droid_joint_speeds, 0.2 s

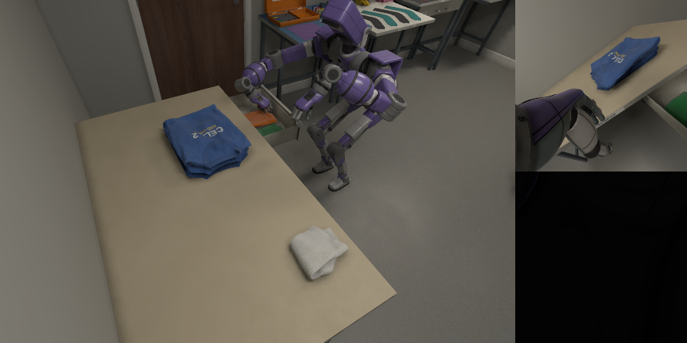R joints 107 30 -73 60 106 -106 -84, 515 -177 679, -28 -21 -94, -54 84 -3, 30, tips 15 15 124, 15 78 125, 6 43 74, -10 40 66. L joints 131 58 -67 101 71 -86 40, 604 267 933, 0 0 -100, -100 0 0, 42, tips 15 -18 124, 21 -75 126, 4 -76 125, -13 -76 122. Torso joints 219. Base. Camera 1276 1069 1697, -34 -59 -73, -87 48 2

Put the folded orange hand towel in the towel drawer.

[0.00, 0.00, 0.00, -0.01, 0.00, -0.01, -0.02, 0.79, 0.005, 0.048, -0.005, 0.003, -0.047, -0.006, 0.000, 0.000, -0.008, 0.000, 0.000, -0.008, 0.00, 0.00, 0.00, 0.00, 0.00, 0.00, 0.00, 0.56, 0.000, 0.000, 0.000, 0.000, 0.000, 0.000, 0.000, 0.000, 0.000, 0.000, 0.000, 0.000, 0.000, 0.000, 0.000, 0.00]
